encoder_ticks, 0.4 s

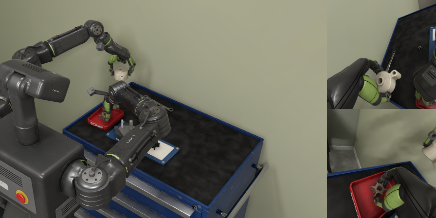R joints 95 1 -105 68 90 -42 32, 546 149 980, -11 11 -99, 74 67 -1, 35, tips 16 25 124, 24 76 127, 6 73 125, -10 43 57, -22 41 51. L joints 101 26 -88 47 110 -68 -27, 667 169 1126, 0 -1 -100, -69 73 -1, 54, tips 16 -13 124, 24 -82 125, 7 -82 125, -10 -43 56, -22 -42 51. Torso joints 445. Base. Camera -595 -804 2111, 69 41 -59, 55 -84 6
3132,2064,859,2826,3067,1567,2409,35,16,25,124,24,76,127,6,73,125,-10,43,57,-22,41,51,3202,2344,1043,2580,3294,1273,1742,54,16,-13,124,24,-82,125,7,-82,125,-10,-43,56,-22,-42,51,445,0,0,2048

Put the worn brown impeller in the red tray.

3145,2061,847,2826,3079,1572,2416,53,15,16,124,23,78,125,6,90,125,-10,41,64,-21,40,58,3202,2344,1043,2580,3294,1272,1742,39,17,-35,120,22,-70,124,6,-71,123,-11,-42,56,-21,-41,52,445,0,0,2048
